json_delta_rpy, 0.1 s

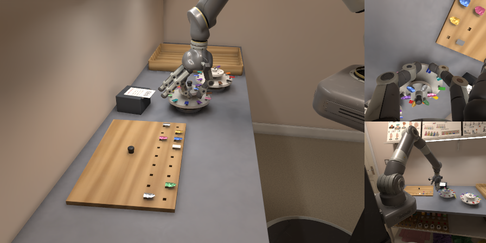R 598 157 122, 3 4 -100, 47 88 4, 15, tips 0 -20 176, 30 125 157, 0 18 178, -30 125 157. Base. Camera -113 880 580, 63 -59 -50, -67 -74 2

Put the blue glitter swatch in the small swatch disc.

{"arm": {"position": {"x": -13.4, "y": 24.6, "z": -7.6}, "rotation": {"roll": 0.3, "pitch": -0.1, "yaw": -2.7}}}
